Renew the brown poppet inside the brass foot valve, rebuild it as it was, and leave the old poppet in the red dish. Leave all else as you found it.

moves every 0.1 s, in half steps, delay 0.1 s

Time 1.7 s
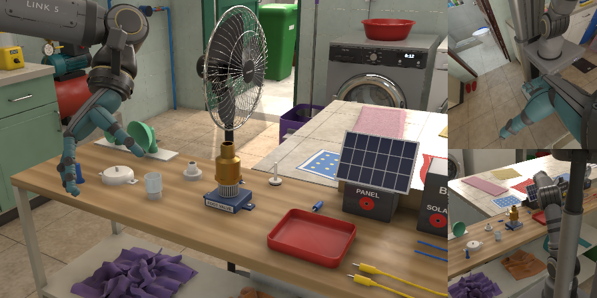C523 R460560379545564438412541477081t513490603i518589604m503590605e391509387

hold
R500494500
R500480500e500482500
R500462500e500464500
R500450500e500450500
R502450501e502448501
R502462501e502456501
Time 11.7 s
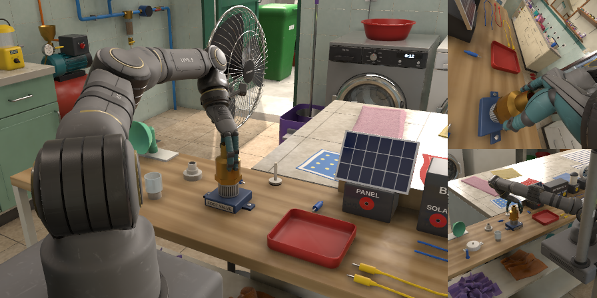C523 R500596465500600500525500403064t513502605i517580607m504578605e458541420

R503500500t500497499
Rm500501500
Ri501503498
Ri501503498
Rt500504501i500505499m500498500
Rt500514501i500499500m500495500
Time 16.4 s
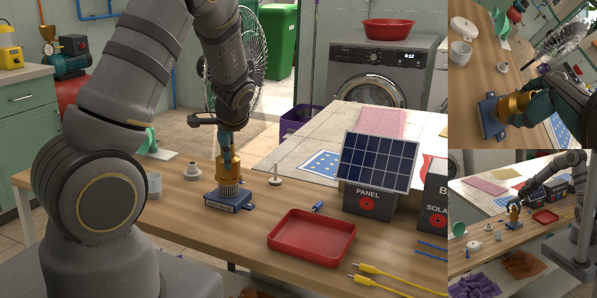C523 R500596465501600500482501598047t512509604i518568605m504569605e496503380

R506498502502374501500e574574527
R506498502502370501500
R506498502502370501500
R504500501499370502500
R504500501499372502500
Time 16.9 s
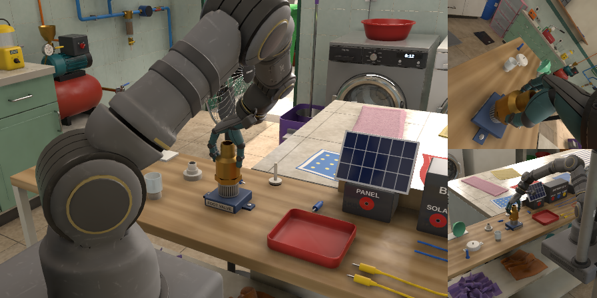C523 R500596465500600501408500540047t515509604i518568605m504568605e508520390

R504500501500372500500
R504500501500370500500
R504500501500378500500t499540487
R503500502497416500500
R503500502498458499500
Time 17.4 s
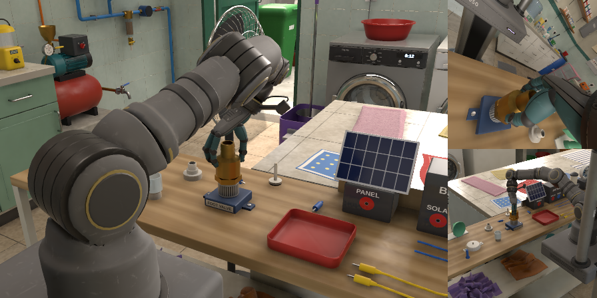C523 R500596465500600501411500454047t515509605i518568605m504568605e502535406

hold
hold
R502500501
hold
hold
R502500501500498500500t498531492i499480496m500488497
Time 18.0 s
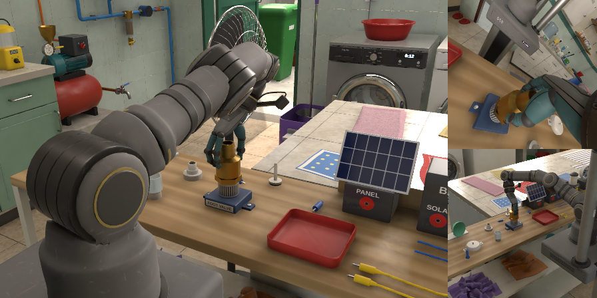C523 R500596465500600501421500438047t515509604i518569605m504569605e498539409

R502500501500496500500t499511499i500493499m500496499
R502500501500502500500t500499500i500501500m500501500
R502500501500510500500t500499500i500501500
R502500501500522500500t500499500i500501500m500501500
R503500500499536502500t499498500i500502500m500502500
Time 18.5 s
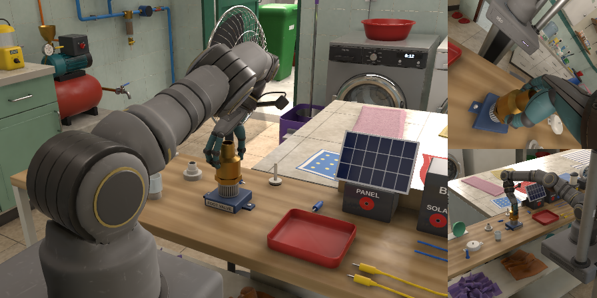C523 R500596466500600501419501441052t515507604i518571605m504571605e499538409

R503498500499570502500t499494499i499505500m500505500
R503498500500602500500t499493500i499509500m500508500
R503496500500626500500t498496500i499506500m500505500
R501496498499634502500t498499500i500501500m500501500
R501496498500636503500t499501500i500497500
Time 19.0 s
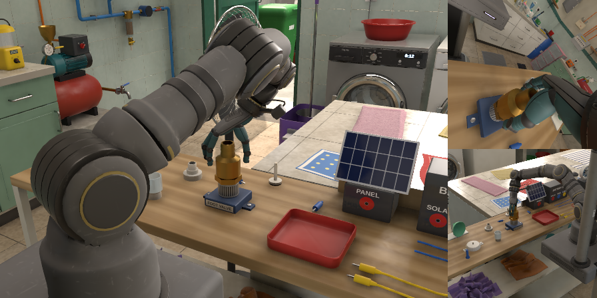C523 R500596466501600500401501511065t513501604i517579605m504577606e508525394

R501498498500636503500t499501500
R502500497500636503500t500501500
R502500497499636502500
R502500497500636500500
R501502498500630500500
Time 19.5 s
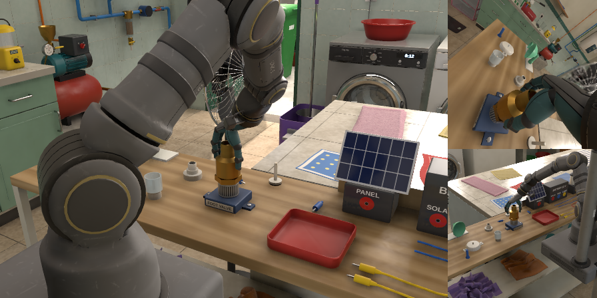C523 R500596465500600499460500592062t513502604i517576605m504577606e500505380

R503500500501608498500
R503498500501580498500
R502496501501562498500
R502498501500554500500
R502498501500554500500
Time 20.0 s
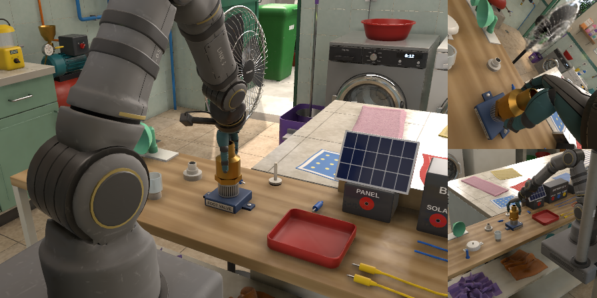C523 R500597465500600500524500597062t513502604i517576605m504577606e479497384

R502500501500554500500
R500498500500554500500e391510534
R502498501500554497500e392520532
R502498501500554497500
R502498501500562497500
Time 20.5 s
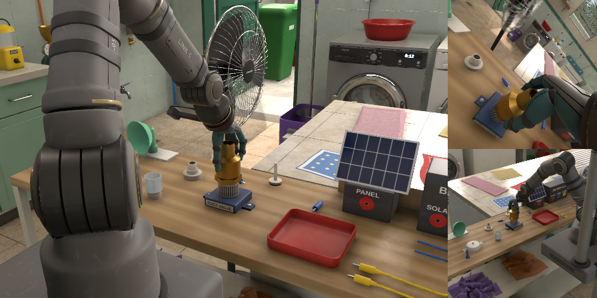C523 R500597465499600500558501581062t513502604i517576605m504577606e461498390

R503498500498586499500e371568542
R503496502498612499500
R502496504500628497500
R499496502500634497500
R499500502500634497500
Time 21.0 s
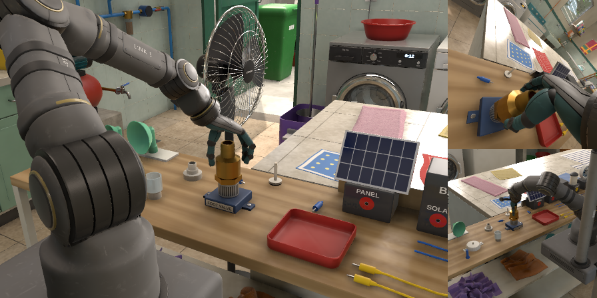C523 R500596466499600500600501509062t513502604i517576605m504577606e432519402

R501502498500636500500
R501504498500636500500
R502502497499636502500
R502502497499634502500
R502500497498624503500
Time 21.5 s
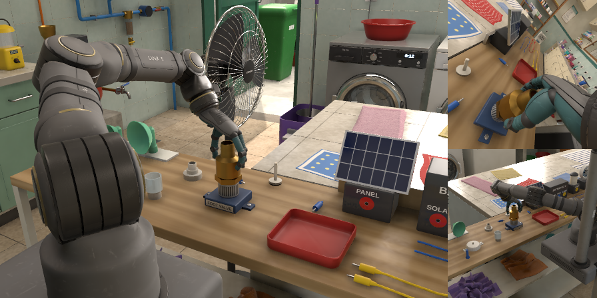C523 R500596466501600501558501418062t513502604i517576605m504577606e445537417

R502498497498584503500
hold
R502498497
hold
hold
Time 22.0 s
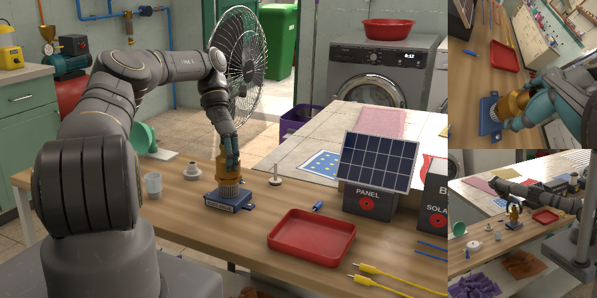C523 R500596465500600500525500403062t513502604i517576605m504577606e457541420

R501498498500504500500t500504500i500497500m500497500
R501498498500506500500t500506500i500495500m500495500
R503500500500500500500t500506500i500495500
R503500500500490500500t500506500i500495500m500495500
R501500498500478500500t500501500i500495500m500495500
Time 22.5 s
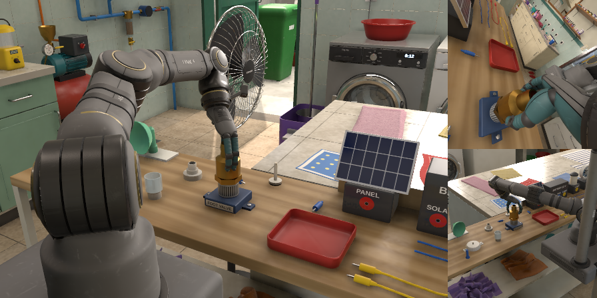C523 R500596465500600500525500403052t513507604i517572605m504572606e457542420

R500498500502466501500i501500500m500495500
R500498500502432501500t500515499i500492500m500496499
R502498501501398498500t501530495i500482498m500492498e395460466
R500498500501374498500t503540488i499474494m501487496
R501498498501366498500
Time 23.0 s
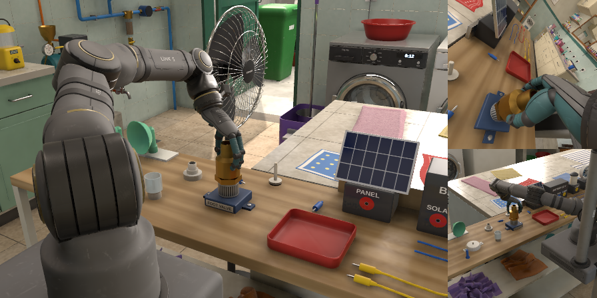C523 R500596466499600501573501431047t513510604i518570605m503570605e441534415

R503498500501364498500t503539487i499472493m501485496
R504498498500364497500m501485497
R503498500500364497500i500473494
R503498500500366497500
R504500498500374500500
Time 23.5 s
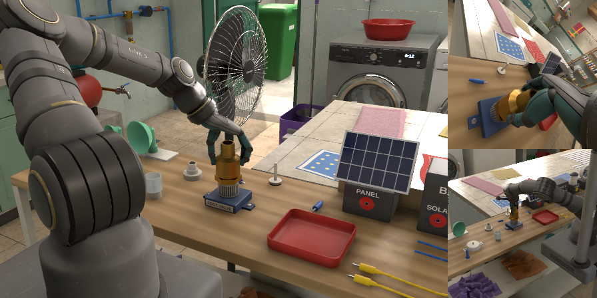C523 R500596465499600500596501529047t513510605i519569605m503569605e434514400

R503502500502380501500
R503500500502398501500
R502498501503418500500e630448457
R502500501501436498500
R502500501501444498500
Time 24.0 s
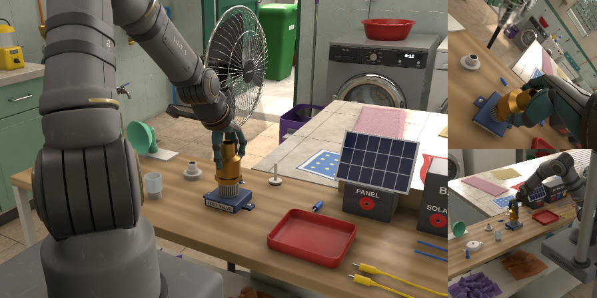C523 R500596465500600500551500586047t513510604i519570605m504569605e462497390

R503500502502446501500
R503498502500444503500e611502463
R503498502500440503500
R503498502502436501500e595520469
R503498502503434502500
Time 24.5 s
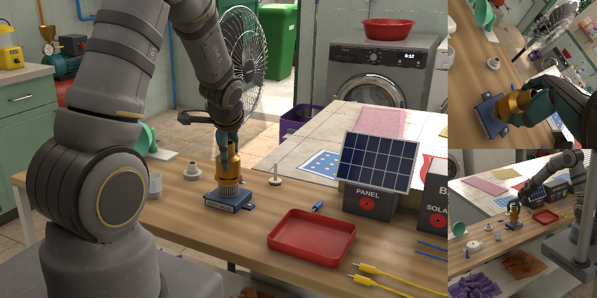C523 R500596465501600499509501600047t513510604i519570605m504569605e485498382

R503498502502418504500
R503496502502396504500t505540487i498473494
R503496502500376503500e587566512
R503496502502368501500
R502496501502366501500
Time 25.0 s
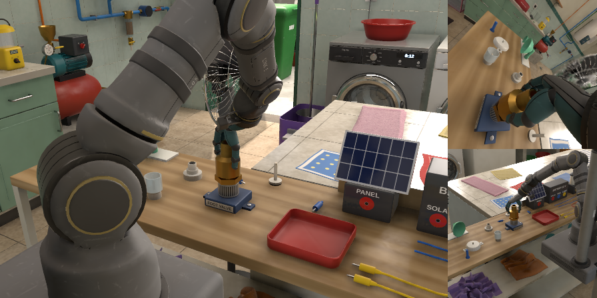C523 R500596465501600500434501575047t515510605i518569605m503569605e503509382

R502496501502366501500
R500496500502366501500
R500498500500366500500
R501498498500366500500
R501498498498366499500t501540487m501487497
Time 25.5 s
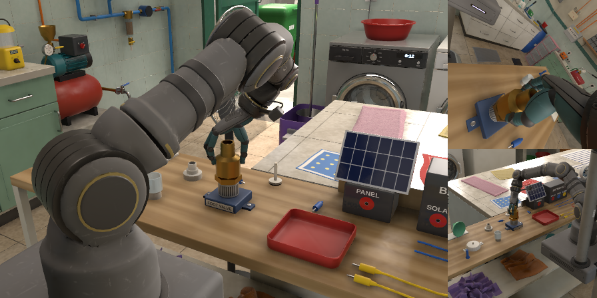C523 R500596466500600502402501482047t516510605i518570605m503569605e505530400

R501498498497394500500
R501498498497438500500
hold
hold
Rt500539487
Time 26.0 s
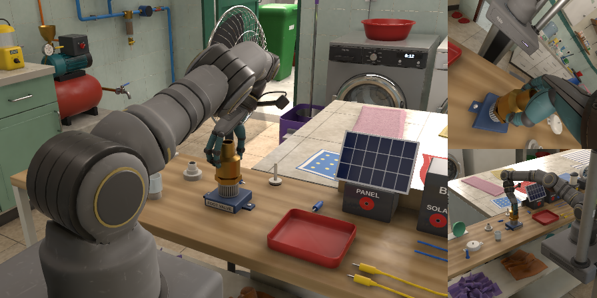C523 R500596466500600501421500438047t515510605i518570605m504569606e498539409

Rt500538488i498474494
Rt500519497i499487499m500493499
R501498498500496500500t501500500i501500500m500499500
R500498500500498500500t501499500i501501500m500501500
R501498498500504500500t501499500i500501500m500501500
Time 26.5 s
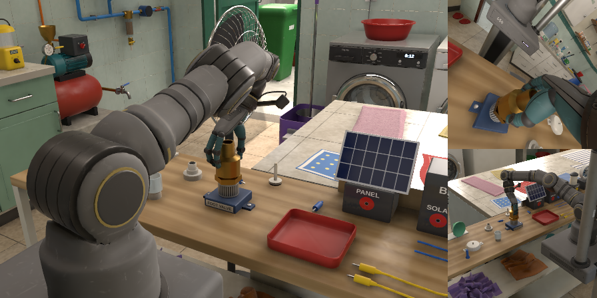C523 R500596465500600501422500438050t514508605i518571606m503570606e498539410

R501498498499516502500t500499500i500501500m500502500
R501498498499528502500t500498500i500503500m500503500
R503498500500554500500t500491500i500508500m500508500
R502498501500590500500t499493500m500506500
R501498498500618500500t499497500i499503500m500502500
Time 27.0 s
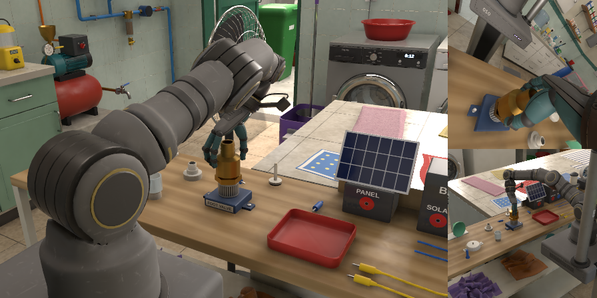C523 R501596466500600500406500465065t514501605i519579606m503578606e503534404

R501498498499632502500t499501500i499498500
R500498497500634503500t499502500i499497500m500498499
R501498498500636503500
R501498498500636500500
R501500498500636500500
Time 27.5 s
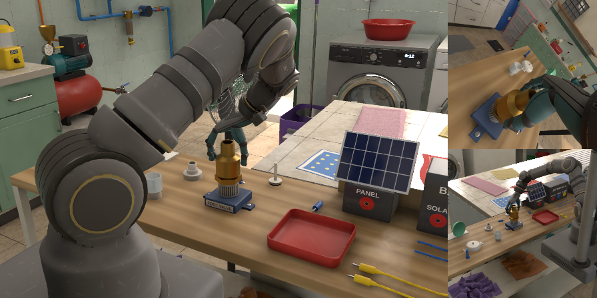C523 R500596466500600500421500562062t513502605i517577606m503576605e506513384

R501500498500634500500
R501502498500634500500
R503500500500618500500
R503498500501590498500
R502496501501568498500
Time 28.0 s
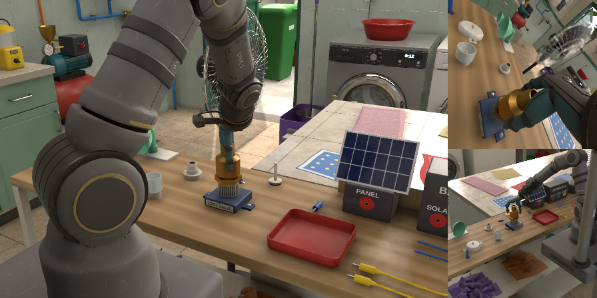C523 R500596465500600499503501600062t513502605i517577606m503576605e487498381

R502498501500556500500
R500500500500554500500
R500500500500554500500
R500498500501554498500e396506535
R502498501501554498500
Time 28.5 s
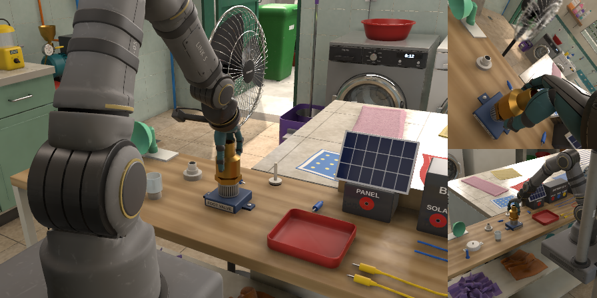C523 R500596465499600500545501589062t513502605i517577606m503576605e467497388

R503498502500554497500
R503496502498556499500e398534531
R502498501498574499500
R503498500498602499500e369586545
R502496501500624497500
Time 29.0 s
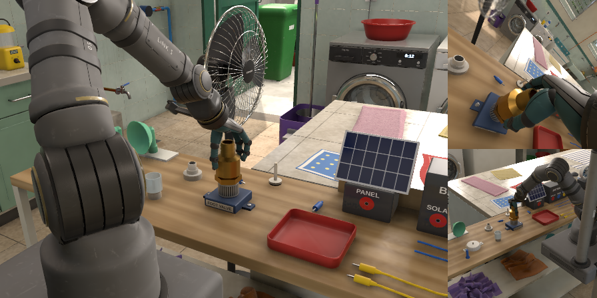C523 R501596465498600499584502555062t513502605i517577606m503576605e442506396

R500496503500634497500
R499498502500636497500
R500502500498634499500
R501502498500634500500
R502502497499634502500
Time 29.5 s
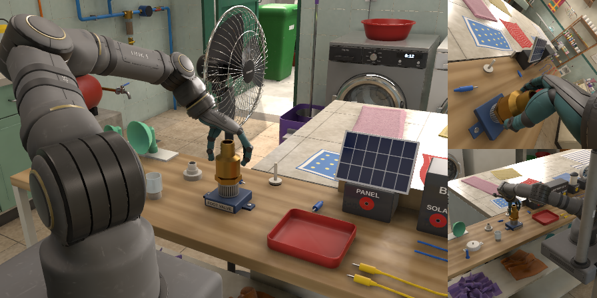C523 R500595466500600501590500456062t513502605i517577606m503576605e434530410

R502502497499636502500
R501502498499634502500
R502500497499602502500
R503498495498556503500
hold
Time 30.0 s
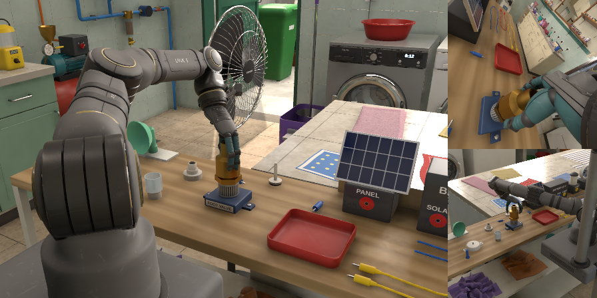C523 R500596466501600500526500403062t513502605i517577606m503576605e456541420

R501498498
hold
Rm500499500
R501500498500504500500t500504500i500496500m500495500
R501500498500506500500
R503500500500502500500t500504500m500495500
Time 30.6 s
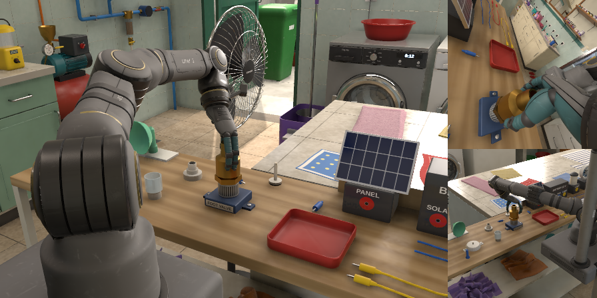C523 R500596465500600500523500403056t513505605i517574606m503572605e458541420

R503498500502492501500t500504500i500496500m500495500
R503498500502482501500t500504500m500495500
R501498498500472500500t500504500i500496500m500501500
R502500501501442498500t500509500i500495500m501497500
R502500501501406498500t501524496i500486498m501492498e400466472
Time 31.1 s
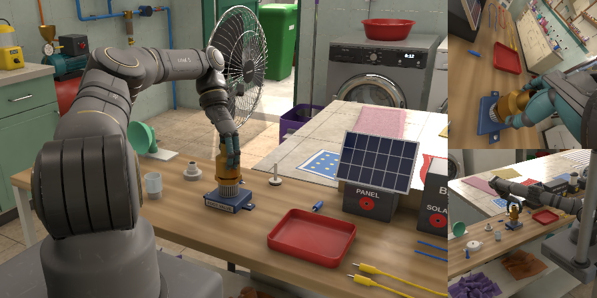C523 R501596466500600500539500408050t513508605i517571606m503571605e453539419

R500498500501380498500t502537490i500476496m501486497
R501498498501368498500t503537489i500475495m500485496
R503498500501364498500t503538488i499473494m500482496
R504498498500364497500i499473494
R504498498500366497500m501484496
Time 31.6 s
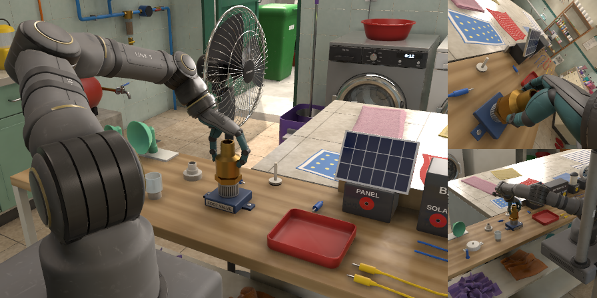C523 R500596466499600501598501481047t513509605i517569605m502569605e432525406

R503498500500366497500t503539487
R503500500500370500500
R504502498500378500500
R501500498502392501500
R503498500503414500500
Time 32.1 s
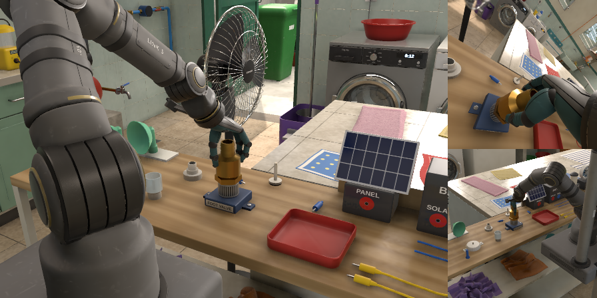C523 R500596465499600499571501570046t515510604i517569605m503568605e450501393

R502498501503432500500t500539488m501485497
R502498501500442500500e608482463
R503498500500446500500
R503500500502444501500
R504498501500440503500e607508465
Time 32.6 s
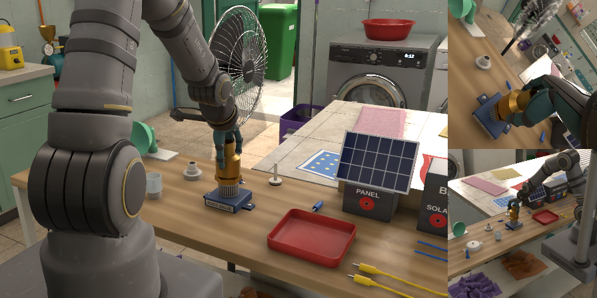C523 R500596465501600500530500595047t514510605i517570605m503569605e475496385

R504498501500436503500
R503498502500434503500t500539488m501484496e588522476
R503496502502426504500
R503496502502404504500
R503496502502382504500e586562506
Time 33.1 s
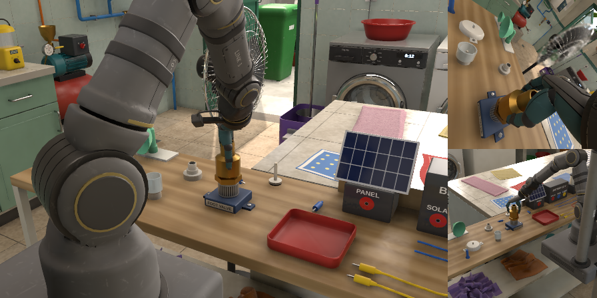C523 R500596465501600499483501598047t512510605i517569605m503569605e491499381

R506496502502370504500
R503496502502366501500
R503496502502366501500
R503496502502366501500
R503496502499366502500
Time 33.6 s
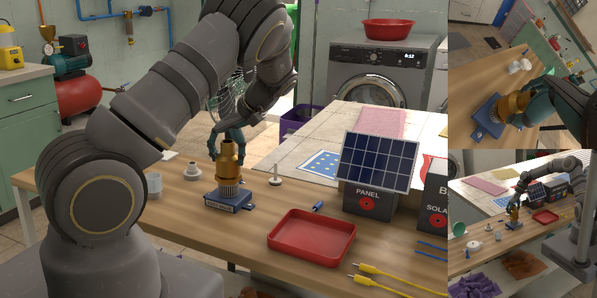C523 R500596465501600501404500529047t513509605i517569605m503568605e507519390

R503496502499366502500
R503498502500366500500
R504498501500384500500
R503496500497426500500
hold
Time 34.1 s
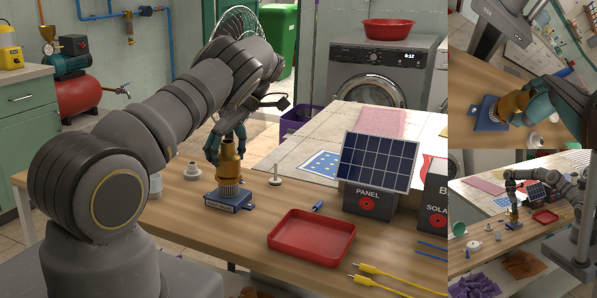C523 R500595465500600501419501441047t514509605i518569605m503568605e498537409

hold
hold
R502498501500498500500t500535491i500478496m501487497
R502498501500496500500t500515498i500491499m501494499
R502498501500502500500t500499500i499500500m500501500
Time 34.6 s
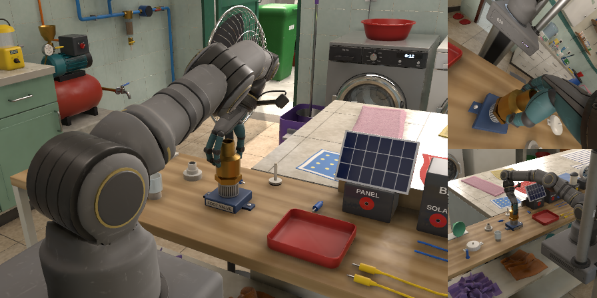C523 R500595465500600501422501437047t514509605i518570606m503569606e497539410

R503498500499512502500t500499500i499501500
R503498500499524502500t499498500i499501500m499501500
R503498500499536502500t499498500i500501500m500502500
R503498500500566500500t500496500i500504500m500504500
R504498498500596500500t500492500i500509500m500508500
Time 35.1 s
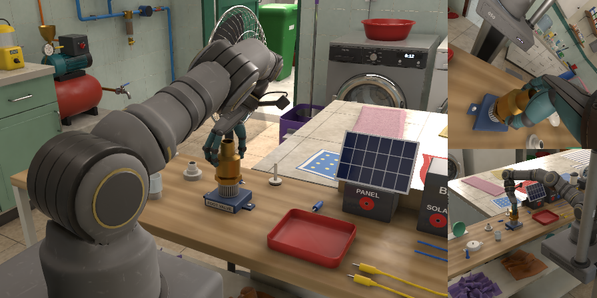C523 R500595466500600501411500455055t514505605i518573606m503572606e501535406

R502498497499616502500t499495500m500506500
R502498497499624502500t499499500i500502500m500502500
R501498498499626502500i500497500
R501498498499626502500i500496500
R501498498500626503500
